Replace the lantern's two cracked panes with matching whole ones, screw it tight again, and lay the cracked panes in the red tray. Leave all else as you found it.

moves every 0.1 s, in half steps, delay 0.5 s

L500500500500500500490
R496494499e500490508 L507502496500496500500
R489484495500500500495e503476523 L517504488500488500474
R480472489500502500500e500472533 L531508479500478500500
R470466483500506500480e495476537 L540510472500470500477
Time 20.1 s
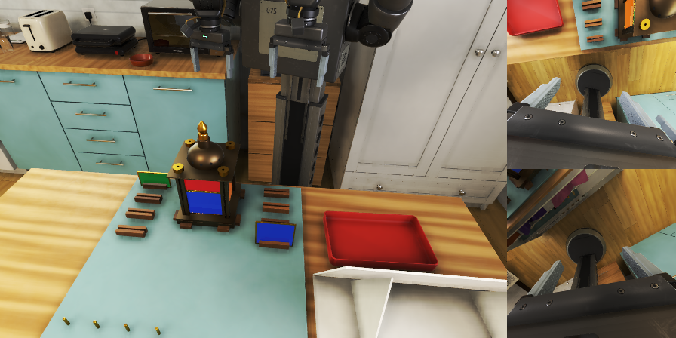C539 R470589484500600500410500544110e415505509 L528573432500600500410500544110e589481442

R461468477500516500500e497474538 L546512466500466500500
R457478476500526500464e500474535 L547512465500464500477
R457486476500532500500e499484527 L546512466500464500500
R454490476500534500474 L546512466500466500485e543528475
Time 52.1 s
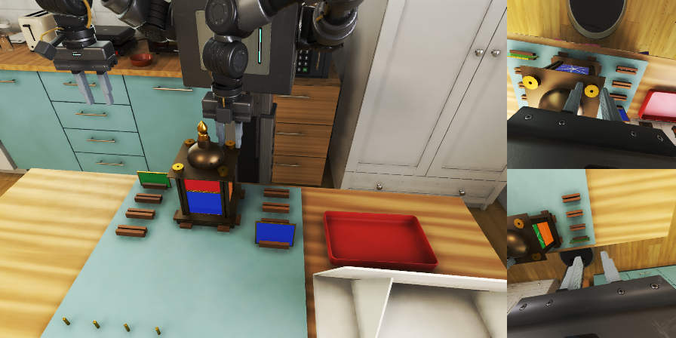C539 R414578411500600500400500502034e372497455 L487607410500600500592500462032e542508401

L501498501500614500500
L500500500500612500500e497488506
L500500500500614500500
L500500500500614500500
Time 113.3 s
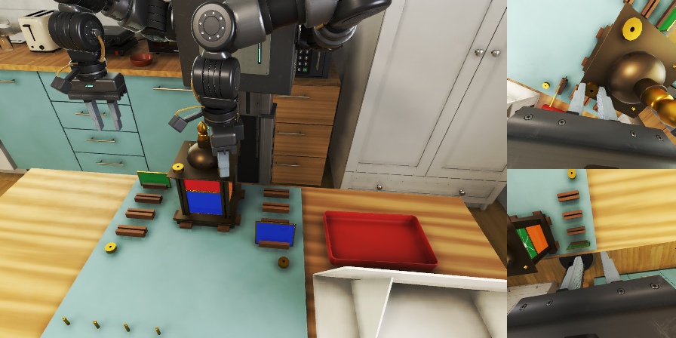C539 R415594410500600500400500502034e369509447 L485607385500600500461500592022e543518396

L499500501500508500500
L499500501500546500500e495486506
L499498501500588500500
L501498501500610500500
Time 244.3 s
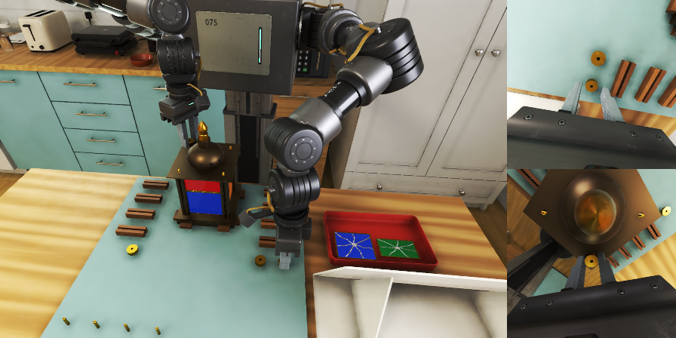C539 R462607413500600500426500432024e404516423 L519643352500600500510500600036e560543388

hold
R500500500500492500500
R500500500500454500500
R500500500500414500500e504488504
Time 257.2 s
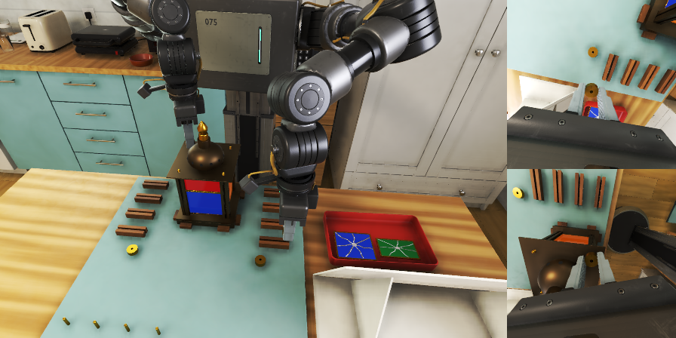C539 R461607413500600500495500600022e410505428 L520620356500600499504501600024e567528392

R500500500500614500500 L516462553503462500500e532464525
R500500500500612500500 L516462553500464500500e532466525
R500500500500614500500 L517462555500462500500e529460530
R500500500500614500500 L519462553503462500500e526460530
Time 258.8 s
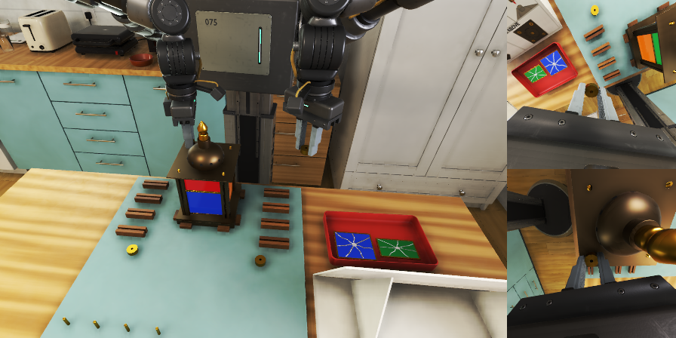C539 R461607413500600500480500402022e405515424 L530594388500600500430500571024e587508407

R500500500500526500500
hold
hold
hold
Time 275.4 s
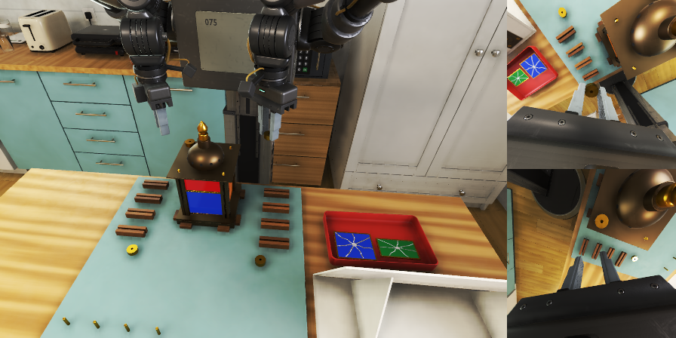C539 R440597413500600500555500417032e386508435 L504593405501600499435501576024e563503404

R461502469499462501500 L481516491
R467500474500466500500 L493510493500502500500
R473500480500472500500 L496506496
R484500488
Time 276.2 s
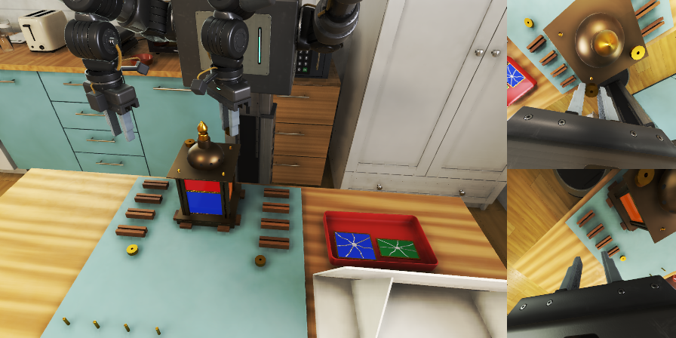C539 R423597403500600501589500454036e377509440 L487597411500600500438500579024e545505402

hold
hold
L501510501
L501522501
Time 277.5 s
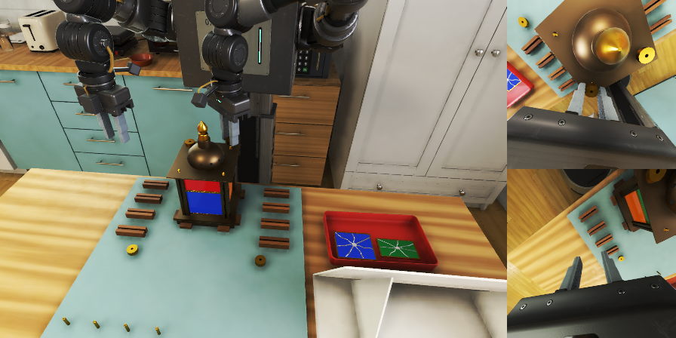C539 R422597402500600500591500458036e377509441 L487605410501600500438500579024e543511399

R509514467500494500500 L501500501500590500500
R515524446500488500500 L501500501500612500500
R518532429499482501500 L503500500500616500500e499488507
R520538417499480501500 L503500500500614500500
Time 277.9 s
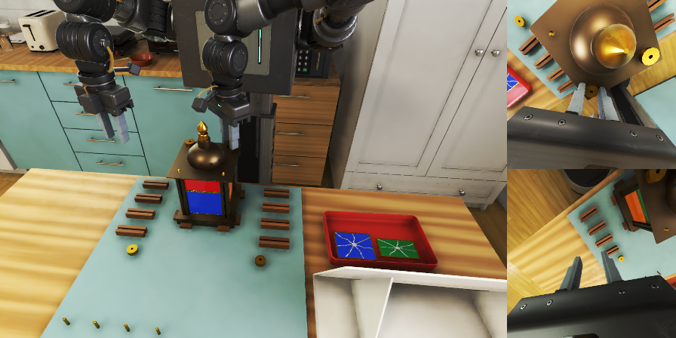C539 R422597402500600500591500458036e377509441 L487606410500600500438500579024e542512399

R521540410500478500500 L501500499500614500500
R524546407499478499500 L501500499500614500500e496488507
R524552410497478500500 L501500499500614500500
R520564420497478500500 L501500499500614500500
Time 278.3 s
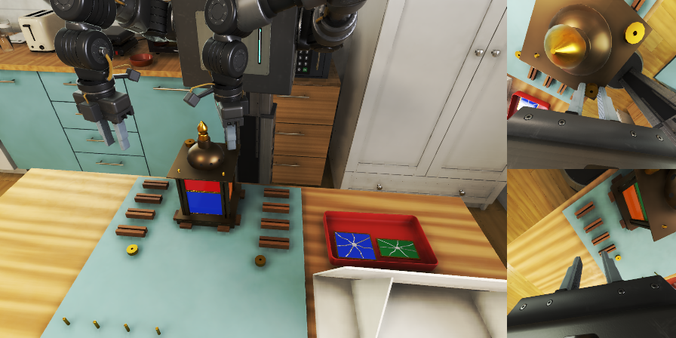C539 R424601394500600501593500464036e383513434 L487606410500600500495500600024e542510400

R516574430499478501500 L501500499500614500500e497488509
R514584444499486501500 L501500499500614500500
R510586460 L501500499500612500500
R505586474 L500500497500612500500e495488509
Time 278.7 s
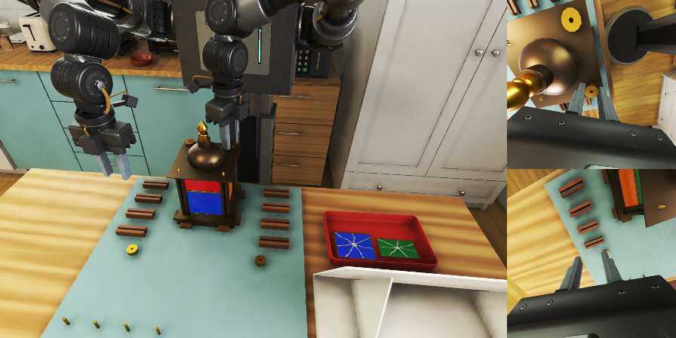C539 R428610376500600501598500479036e397521423 L487606410500600500570500572024e541507401

R501584487 L499500499500616500500
R500564494e500554492 L499500499500616500500
R500540497499500499500e493540496 L499500499500614500500
R499522499e493522499 L499500499500612500500
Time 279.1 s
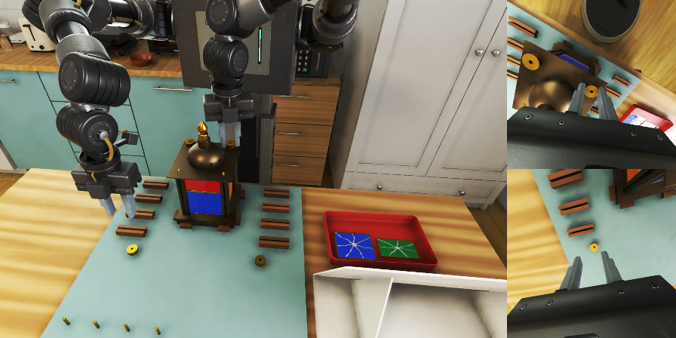C539 R432627362500600501600501491036e409535416 L487606410500600500599500488023e541506403

R499514501e493516499 L499500499500614500500
L499500499501614501500
L499500499501614501500
L500500500501614501500e498490511
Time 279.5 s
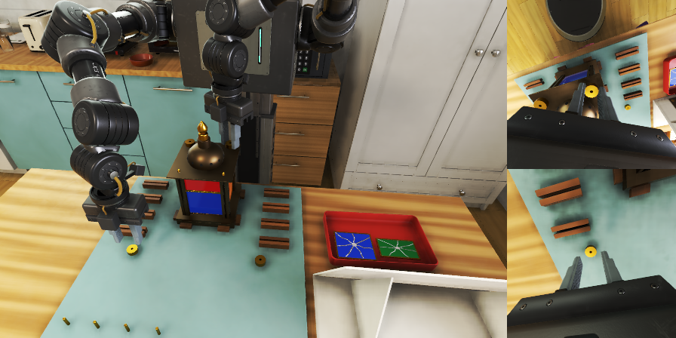C539 R432640360500600500600500491036e411546413 L487606410501600500566500425023e539503405

L499500501500614500500
L499500501500614500500
L499500501500614500500
R500500500 L499500501500614500500e493490510
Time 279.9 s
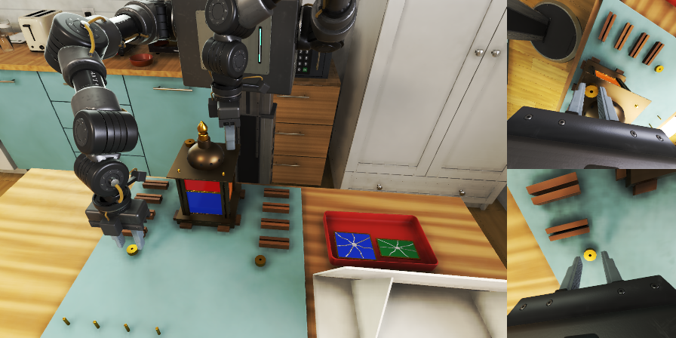C539 R432642360500600500600500491036e410548413 L487606410500600500480500402023e539501406

L499500501500614500500
L499500501501614499500e493488510
L499500501501604499514
L501500501500568500509
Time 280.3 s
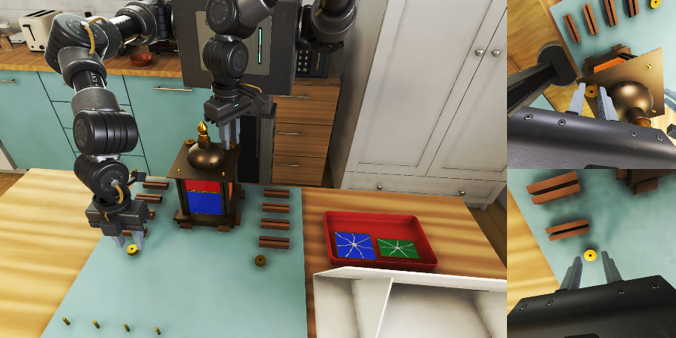C539 R432642360500600500600500491036e410548413 L487607410500600500421500439023e538499408

L501500501500528500500
L500500500
L500500500500492500500
L500500500500454500500
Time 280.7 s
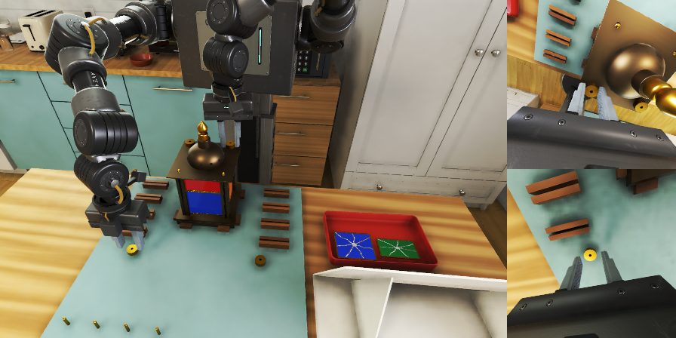C539 R432642360500600500600500491036e410548413 L487607410500600500401500516023e537497410

L500500500500412500500e501504496
L500500500500390500500
L500500500500386500500
L500500500500386500500e505510491
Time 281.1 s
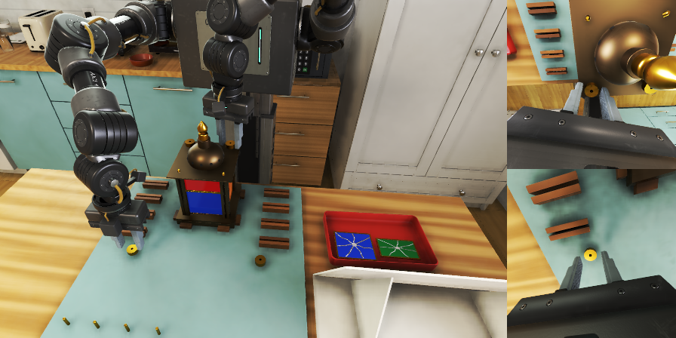C539 R432643360500600500600500491036e410548413 L487607411500600500407500536032e537497410

L500500500500386500500
L500500500500386500500
L500500500500388500500e505508494
L500500500500386500500
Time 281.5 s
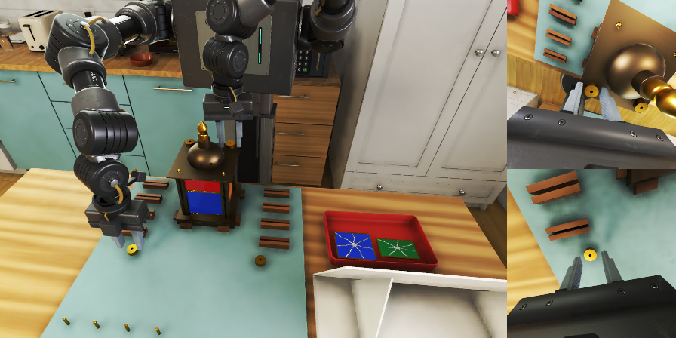C539 R432643360500600500600500491036e410548413 L487607410500600500403500475032e538499408

L500498500499386499500
L501498501499388499500
L501500501500386500500e503508494
L500502500500386500500
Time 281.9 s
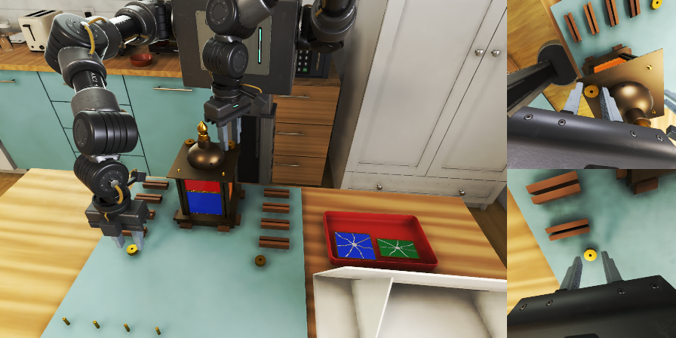C539 R432643360500600500600500491036e410548413 L487607410500600500462500408032e539501406

L500500500500388500500
L500500500500388500500
L500500500499386499500e501506496
L500500500499388499500
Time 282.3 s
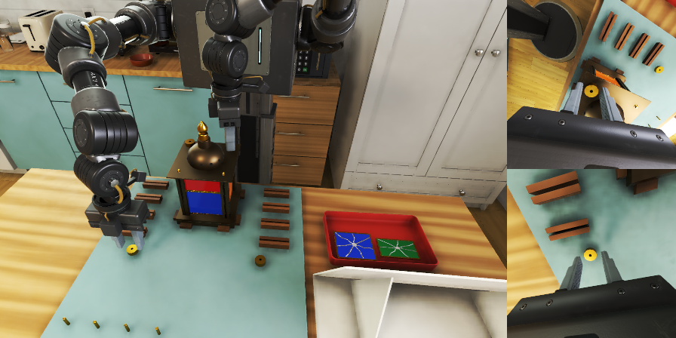C539 R432643360500600500600500491036e410548413 L487606410501600500532500405032e540503405

L499498501500386500500
L499500501500386500500e504508493
L500500500500386500500
L501500501499388499500
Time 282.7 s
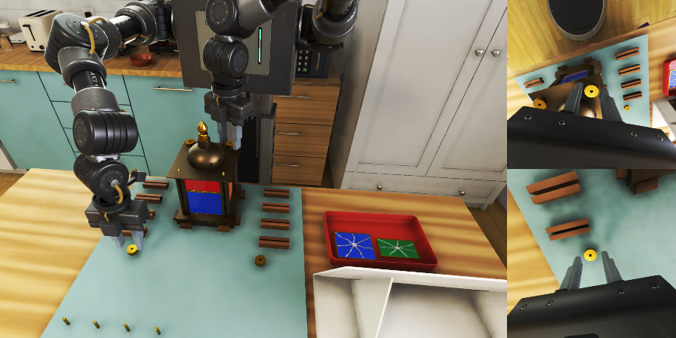C539 R432643360500600500600500491036e410548413 L487607410500600500591500459032e541505403

L501500501500386500500e503510494
L500500500500386500500
L500500500500386500500
L500500500500386500500e501508496
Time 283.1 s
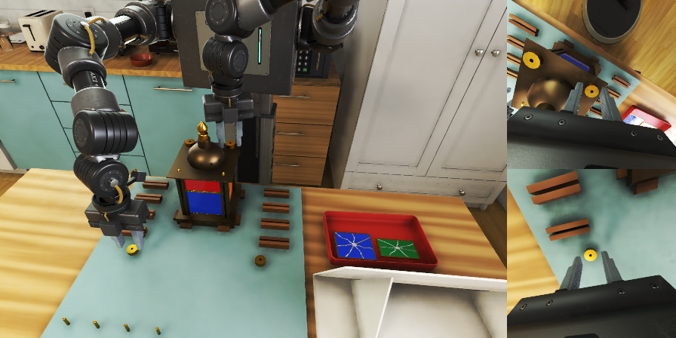C539 R432642360500600500600500491036e410548413 L487607410500600500592500539032e541507402

L500500500500386500500
L500500500500386500500
L500500500500394500500
L500500500500432500500
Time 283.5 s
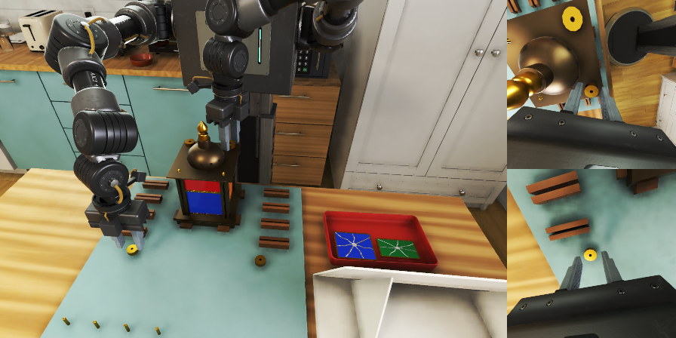C539 R432643360500600500600500491036e410548413 L487607410500600500524500597032e542509400

hold
hold
L500500500500500500483
hold
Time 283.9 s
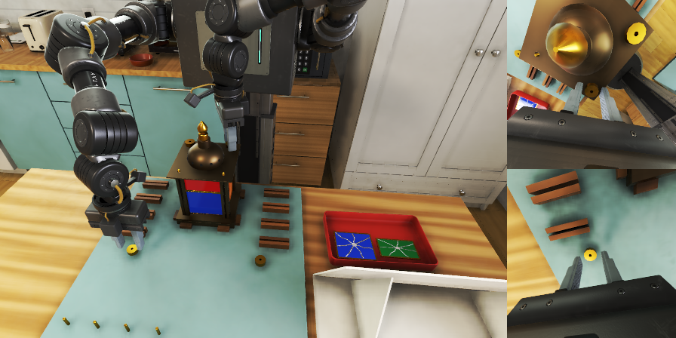C539 R432643360500600500600500491036e410548413 L487607410500600500454500589032e543512399

hold
hold
hold
hold
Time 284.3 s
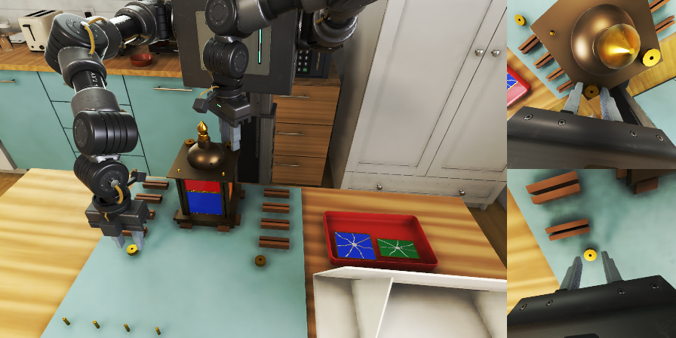C539 R432643360500600500600500491036e410548413 L487607410500600500437500578032e543512399

hold
L500500500500500500490
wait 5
R499510501 L500500500500546500500e496488507
R497520503 L500500500500592500500
R497524503 L500500500500612500500
R497522500500500500464 L500500500500612500500
R500514500 L500500500500614500500e495486509
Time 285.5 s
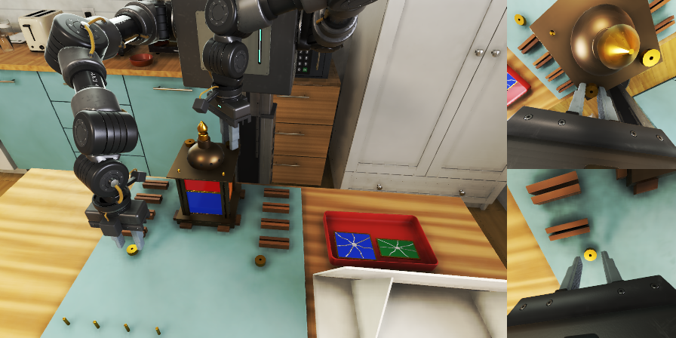C539 R432643360500600500600500491036e410548413 L487607410500600500439500580022e543512399

L500500500500614500500
L500500500500614500500
L500500500500612500500
L500500500500612500500e497486509
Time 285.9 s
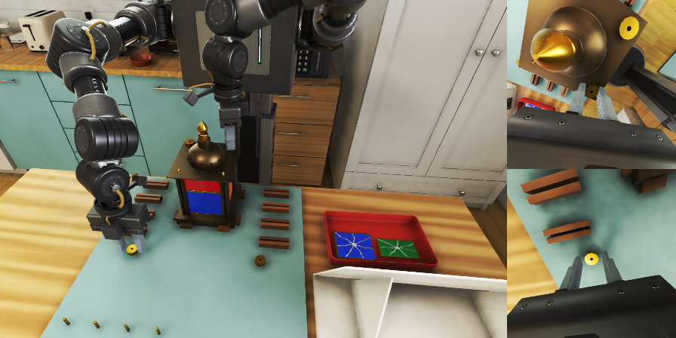C539 R431647360500600500600500491036e410551413 L487607410500600500504500600022e542510400

L500500500500616500500
L500500500500614500500
L500500500500614500500e497488509
L500500500500614500500
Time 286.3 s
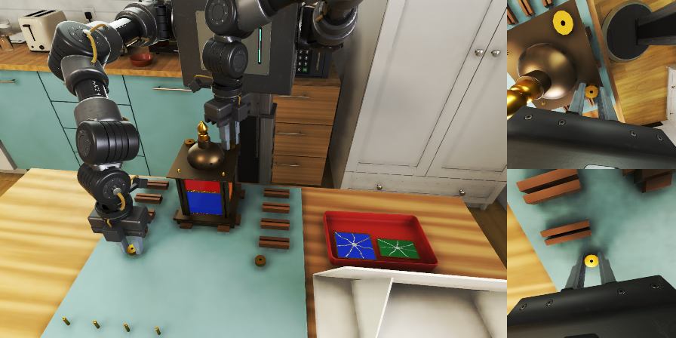C539 R431648360500600500600500491023e410552413 L487607410500600500576500565022e541508401

L500500500500614500500
L500500500500614500500e496488507
L500500500500614500500
L500500500500614500500
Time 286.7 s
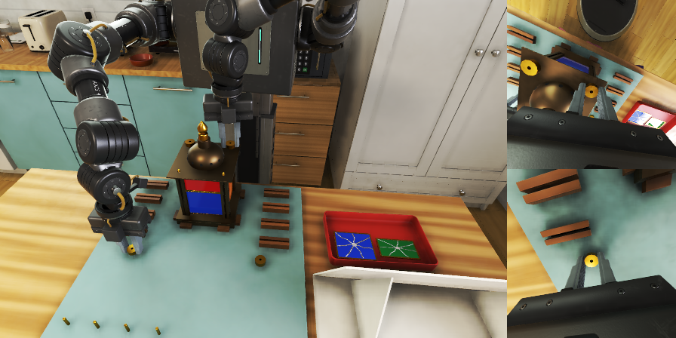C539 R431648360500600500600500491023e410552413 L487607410500600500599500488022e540506403

L500500500500612500500e496490507
L500500500501614499500
L500500500501614499500
L500500500500616500500e496488510
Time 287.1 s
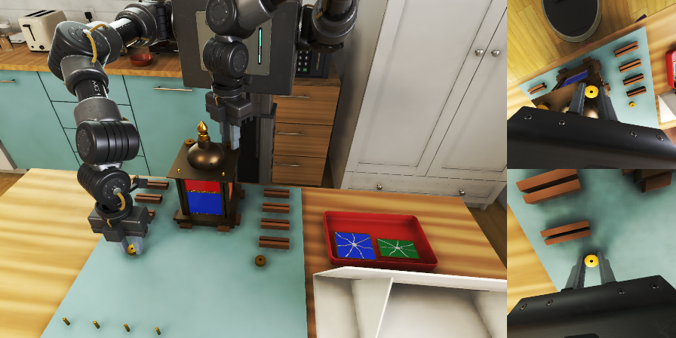C539 R431648360500600500600500491023e410552413 L487607410500600500550499413022e540503404

L500500500501612501500
L500500500503614500500
L500500500501614499500e493488510
L500500500500614500500
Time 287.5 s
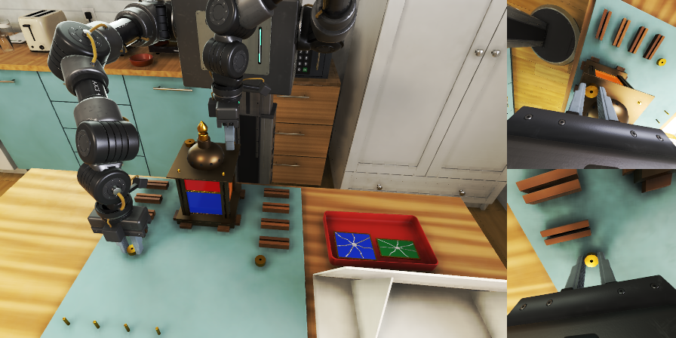C539 R431648360500600500600500491023e410552413 L487607410501600500480500402022e539502406

L500500500500612500500
L500500500500612500500e493488510
L500500500500608500514
L500500500500570500510
